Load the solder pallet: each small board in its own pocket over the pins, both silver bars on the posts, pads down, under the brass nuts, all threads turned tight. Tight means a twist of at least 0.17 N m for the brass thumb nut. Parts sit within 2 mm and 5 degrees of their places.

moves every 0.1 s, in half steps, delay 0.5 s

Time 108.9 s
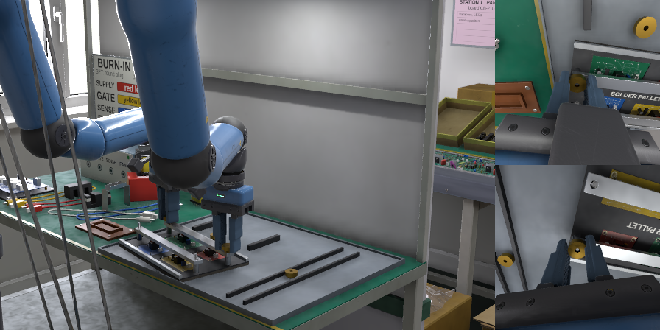C514 R487633607500600500432500574024e471566529 L454633654500600500527500404024e405569592

R500500500500602500500 L501500499500602500500
R500500500500602500500 L501500499500602500500
R500500500500598500500 L501500499500598500500
R500500500500582500500 L501500499500582500500
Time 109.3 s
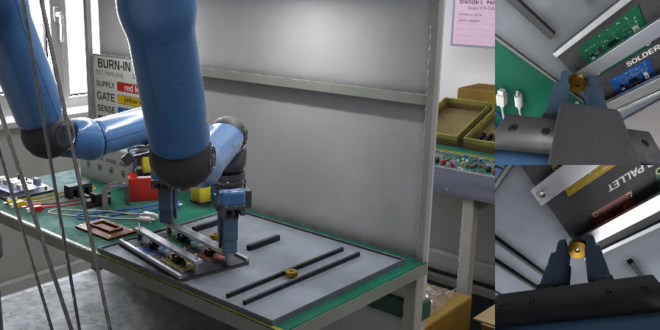C514 R487633607500600500494500600024e471566529 L454633655500600500461500408024e405569592

R500500500500564500500 L500500497500564500500
R500500500500556500500 L500500497500556500500
R500500500500552500500 L500500497500552500500
R500500500500488500500 L500500500500488500500
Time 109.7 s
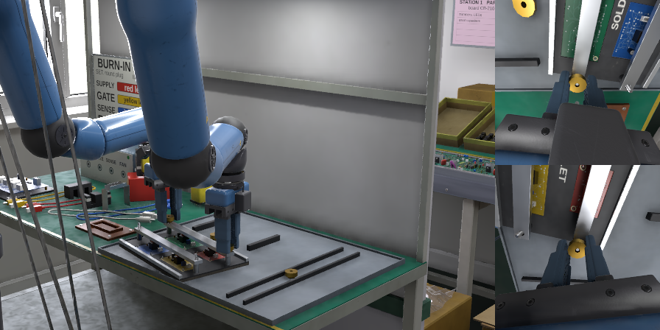C514 R487633607500600500566500575024e471566529 L454633655500600500408500462024e405569592

hold
hold
hold
hold
